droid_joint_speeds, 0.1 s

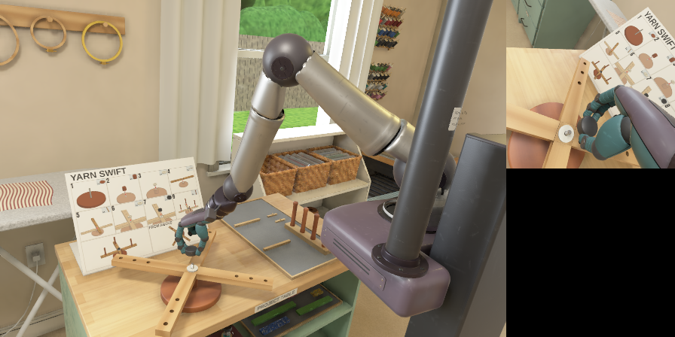R joints -58 58 -17 105 -30 -23 37, 415 376 908, 0 0 -100, 66 75 0, 25, tips 15 28 124, 24 67 125, 6 68 125, -10 42 56, -22 41 51. Torso joints 839. Camera -418 611 1479, 85 -40 -35, -40 -91 9

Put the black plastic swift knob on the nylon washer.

[-0.04, 0.07, -0.01, 0.00, 0.09, -0.05, -0.03, 0.90, 0.000, 0.000, 0.000, 0.000, 0.000, 0.000, 0.000, 0.000, 0.000, 0.000, 0.000, 0.000, 0.000, 0.000, 0.000, 0.000]
